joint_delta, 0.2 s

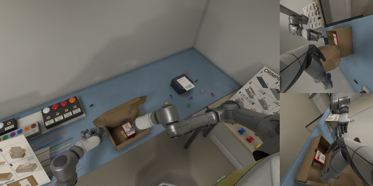R joints 28 36 -62 124 17 -62 1, 513 -28 125, 40 -9 -91, 28 96 2, 43, tips 12 10 131, 17 91 133, 7 47 80, -10 44 71. L joints 24 58 -55 97 -25 17 -1, 618 189 162, 86 -32 -39, 35 94 0, 30, tips 14 -19 122, 17 -82 124, 6 -47 81, -11 -43 71. Torso joints 893. Base. Camera 198 201 927, 50 -36 -79, -56 -83 2

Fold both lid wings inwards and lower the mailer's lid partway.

R498505502501503505498501t500501500i500500500m500500499r500500499 L505499494501498494504500t500500500m500500500r500500499 B495520474
